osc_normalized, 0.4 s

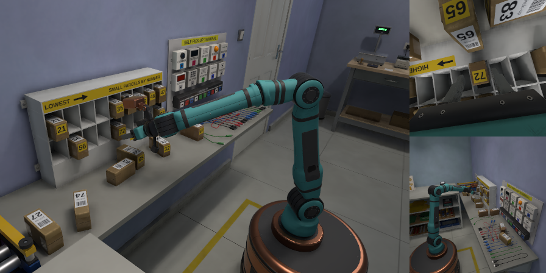R 882 194 152, 82 -30 -48, 35 94 1, 60. Base. Camera 386 1201 728, 15 -88 -46, -97 -21 9

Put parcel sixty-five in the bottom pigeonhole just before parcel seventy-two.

[-0.257, 0.075, -0.242, -0.005, -0.007, 0.094, -0.09, 0.000, 0.000, 0.000]
